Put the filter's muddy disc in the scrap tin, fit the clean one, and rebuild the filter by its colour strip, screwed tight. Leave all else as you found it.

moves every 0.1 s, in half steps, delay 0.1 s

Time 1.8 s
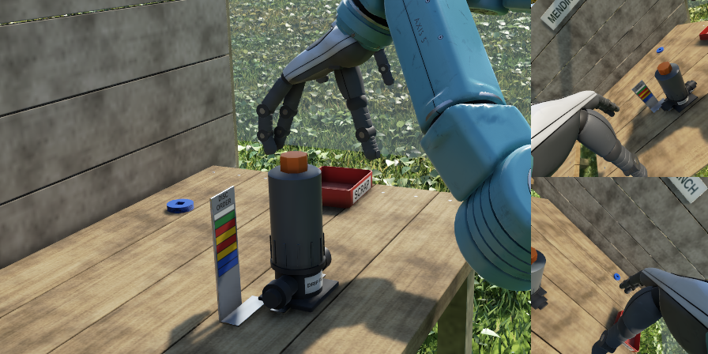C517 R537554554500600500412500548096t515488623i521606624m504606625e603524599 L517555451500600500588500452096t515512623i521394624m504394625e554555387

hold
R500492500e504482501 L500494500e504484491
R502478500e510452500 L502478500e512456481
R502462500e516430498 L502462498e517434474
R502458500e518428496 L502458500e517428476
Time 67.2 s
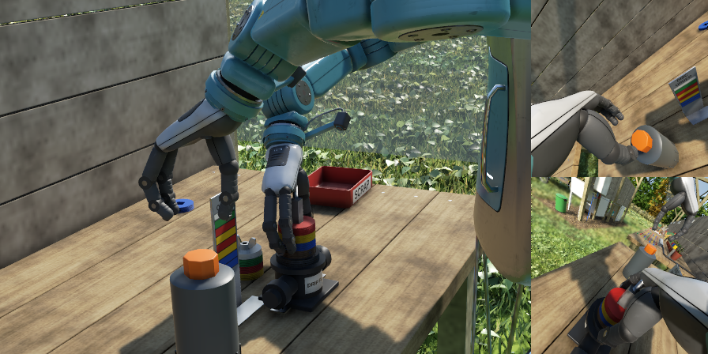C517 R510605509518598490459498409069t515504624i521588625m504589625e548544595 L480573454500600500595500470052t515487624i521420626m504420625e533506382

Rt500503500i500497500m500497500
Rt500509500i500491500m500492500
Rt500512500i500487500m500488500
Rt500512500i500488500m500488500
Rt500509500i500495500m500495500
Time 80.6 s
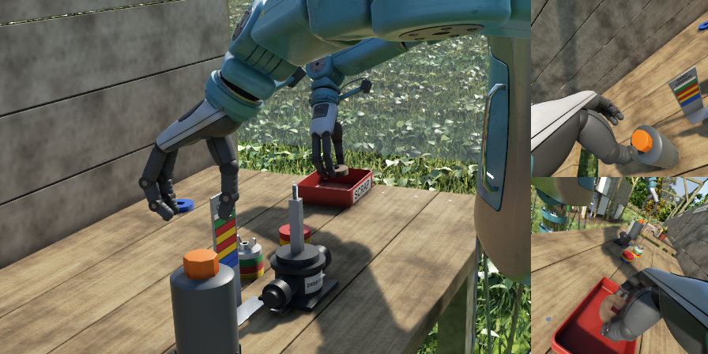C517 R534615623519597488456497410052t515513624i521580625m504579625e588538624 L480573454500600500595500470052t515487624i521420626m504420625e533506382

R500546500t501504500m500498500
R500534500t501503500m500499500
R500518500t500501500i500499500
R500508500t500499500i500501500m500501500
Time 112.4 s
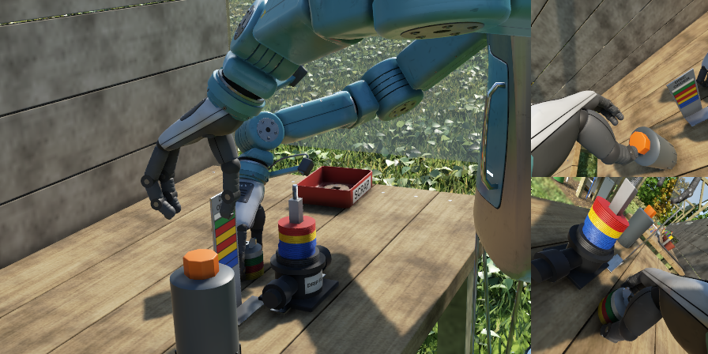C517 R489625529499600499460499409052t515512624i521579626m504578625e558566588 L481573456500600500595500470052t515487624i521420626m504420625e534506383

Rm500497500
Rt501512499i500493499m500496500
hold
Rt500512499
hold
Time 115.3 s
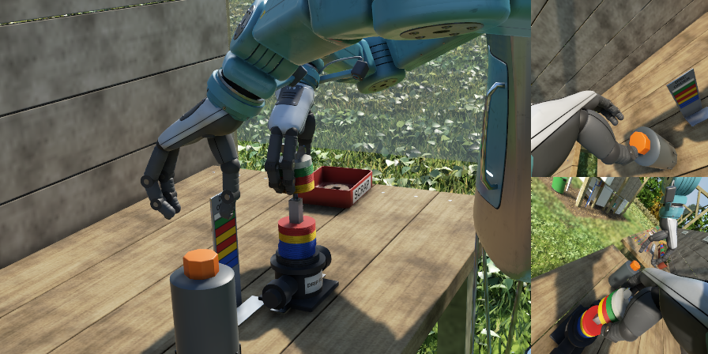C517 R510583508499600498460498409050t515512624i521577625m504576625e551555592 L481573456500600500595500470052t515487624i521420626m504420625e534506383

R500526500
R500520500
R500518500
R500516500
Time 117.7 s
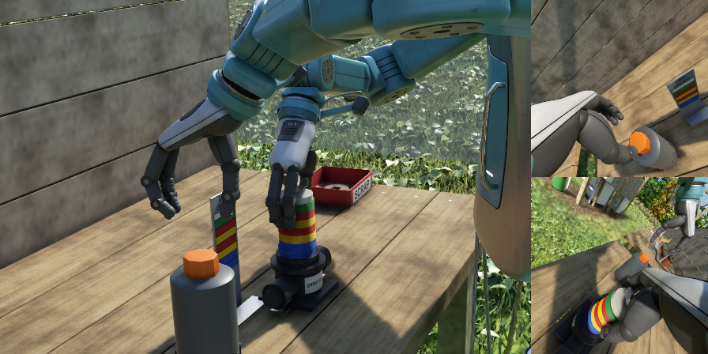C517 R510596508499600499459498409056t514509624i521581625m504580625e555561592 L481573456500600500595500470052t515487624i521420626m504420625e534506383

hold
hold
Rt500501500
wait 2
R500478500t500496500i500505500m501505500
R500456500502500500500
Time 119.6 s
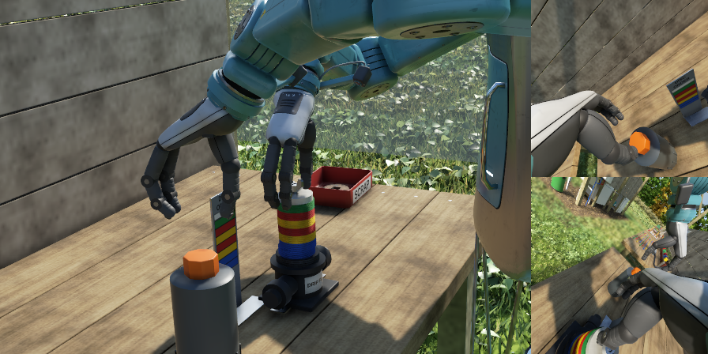C517 R509582495500600500459500409072t516502624i521588625m504589625e545555580 L481573456500600500595500470052t515487624i521420626m504420625e533506383

R468500505t499505500
R471500517t498505500
R477500526t496504500
R485502532
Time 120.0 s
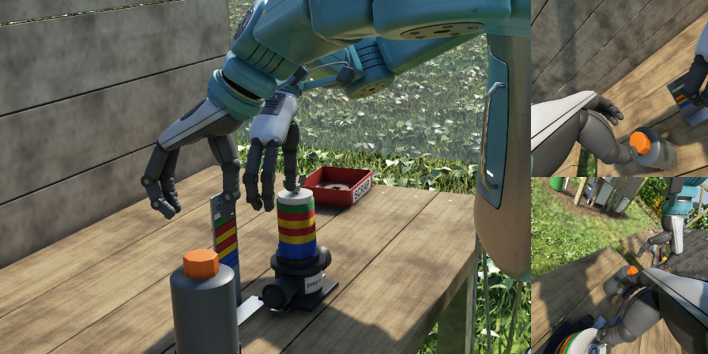C517 R503582495500600500459500409068t518506624i521588625m504589625e544554579 L481573456500600500595500470052t515487624i521420626m504420625e534506383

R498502535t495500500
R510502535t496497500
R521502528t497496500
R527502521t498494500
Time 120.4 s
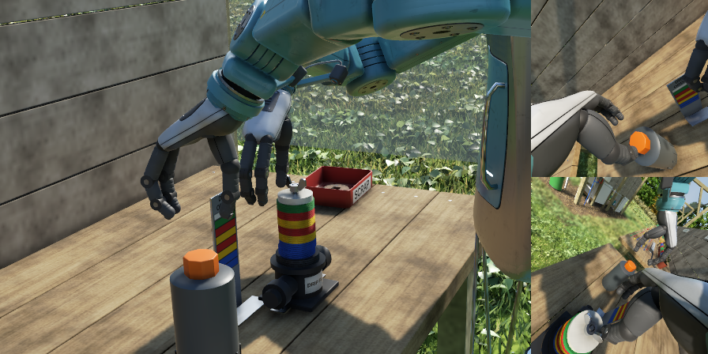C517 R502582502500600500459500409063t514510624i521588625m504589625e546554583 L481573456500600500595500470052t515487624i521420626m504420625e534506383

R532502507t500494500
R534500496t502494500
R531500485t503495500
R524500478t504496500
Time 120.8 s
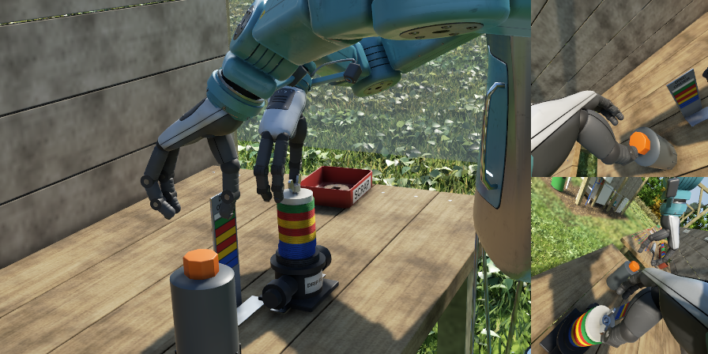C517 R508583504499600500460500409068t511505624i521588625m504589625e548555587 L481573456500600500595500470052t515487624i521420626m504420625e534506383

R514500470t505498500
R505500466t505500500
R493500467t505502500
R481500471t504504501
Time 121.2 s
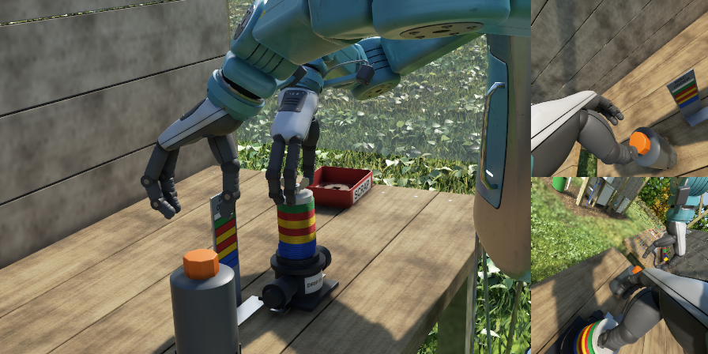C517 R511583498500600500460500409074t513500624i521588625m504589625e547556583 L481573456500600500595500470052t515487624i521420626m504420625e534506383

R473500481t503506501
R469500491t501507501
R467500501t500508500
R468500511t498507500
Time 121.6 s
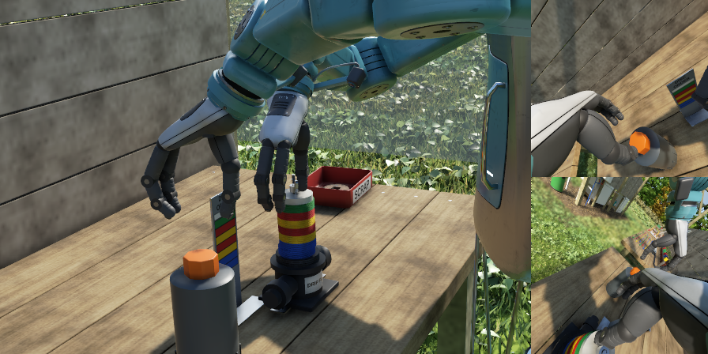C517 R506583494500600500459500409073t519501624i521588625m504589625e545555579 L481573456500600500595500470052t515487624i521420626m504420625e534506383

R474500522t496505500
R482500531t495503500
R493502534t494501500
R504502536t494498500
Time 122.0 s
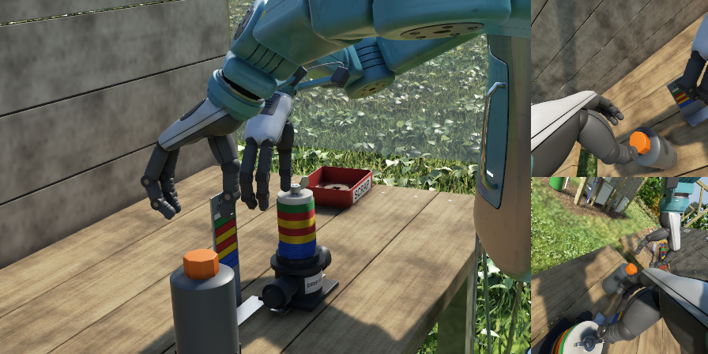C517 R501583498500600500459500409064t519509625i521588625m504589625e544554580 L481573456500600500595500470052t515487624i521420626m504420625e534506383

R517502531t495496500
R526502523t497494500
R531502511t499493499
R533500501t501493499
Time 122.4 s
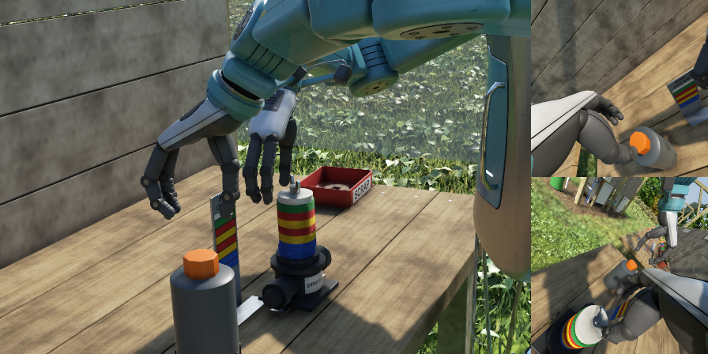C517 R504583503500600500459500409064t512510625i521588625m504589625e547555585 L481573456500600500595500470052t515487624i521420626m504420625e534506383

R532500489e503500505
R528500479t503496500
R519500473t504498500
R507500468t505499501
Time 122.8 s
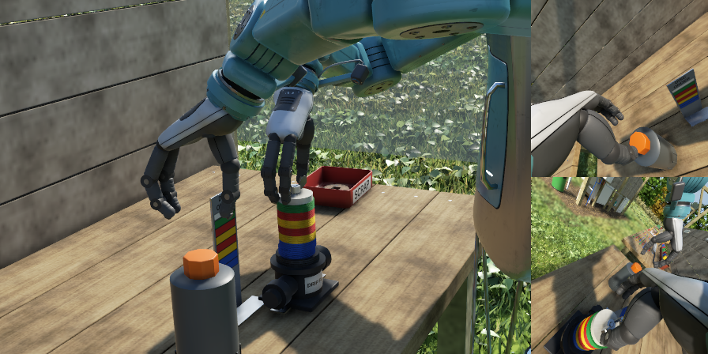C517 R510583502499600500459500409071t511503624i521588625m504589625e548555587 L481573456500600500595500470052t515487624i521420626m504420625e534506383

R494500466t505501501
R485500471t505503501
R476500477t504506501
R470500486t503507501
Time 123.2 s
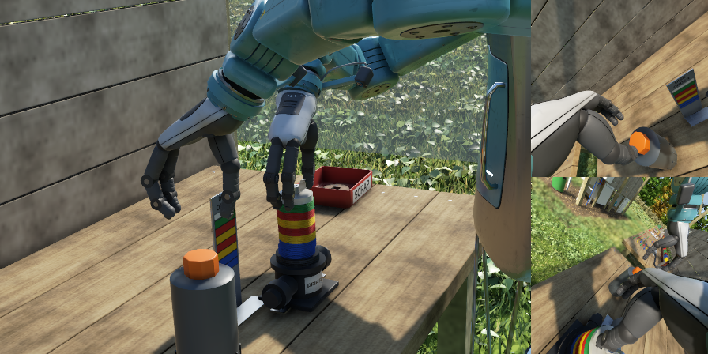C517 R510583496500600500459500409075t515499624i521588625m504589625e546555581 L481573456500600500595500470052t515487624i521420626m504420625e534506383

R467500499t500508500
R467500509t498507500
R471500519t497506500
R479500527t495504500
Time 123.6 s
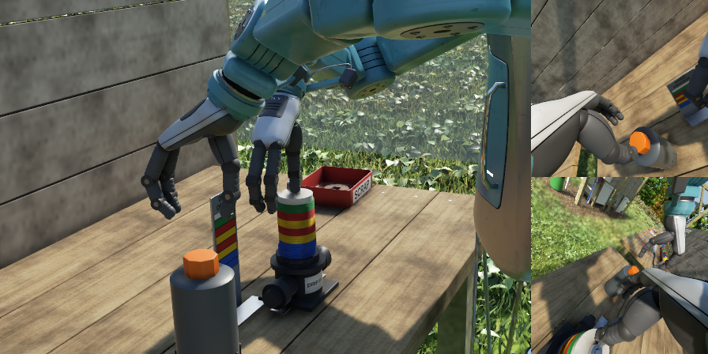C517 R504583495500600500459500409069t520505624i521588625m504589625e544554579 L481573456500600500595500470052t515487624i521420626m504420625e534506383

R491502533t494502500
R500502535t494499500
R514502534t495497500
R523502528t496495499
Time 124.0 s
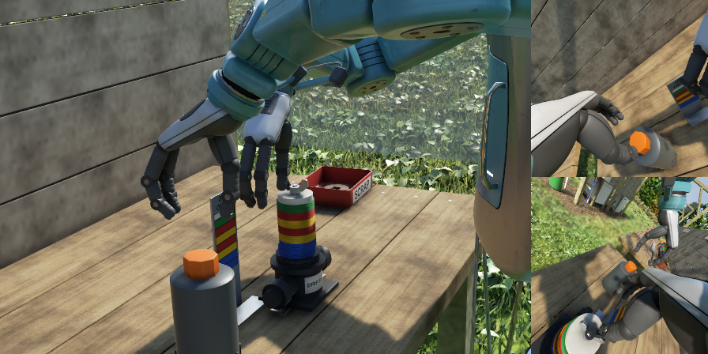C517 R501583500500600500459500409062t516511625i521588625m504589625e545554582 L481573456500600500595500470052t515487624i521420626m504420625e534506383

R530502516t498493499
R532502507t500493499
R523500501t502493500
hold
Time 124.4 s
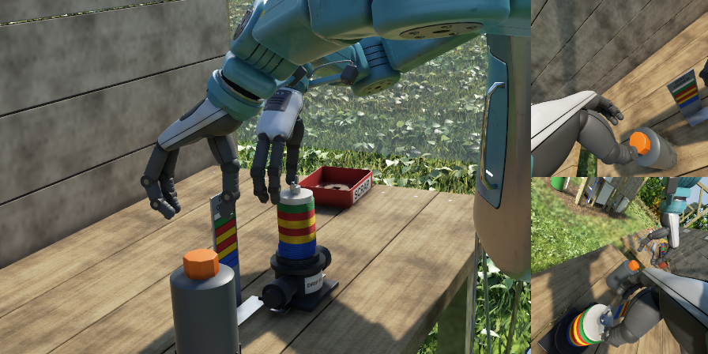C517 R507583504500600500459500409067t511507624i521588625m504589625e548555587 L481573456500600500595500470052t515487624i521420626m504420625e534506383

Rt504496500
Rt504498500
Rt504500500
R505500495t504501501
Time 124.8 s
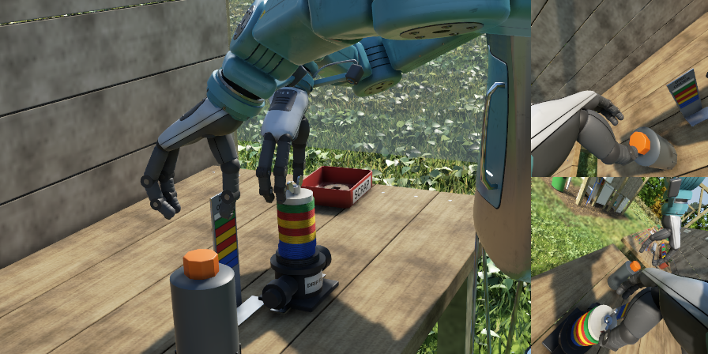C517 R508583504500600500460500409072t513501624i521588625m504589625e549555587 L481573456500600500595500470052t515487624i521420626m504420625e534506383

R515500486t504502501
R521500477t504503501
R516502470t504504501
R505502468t504504501
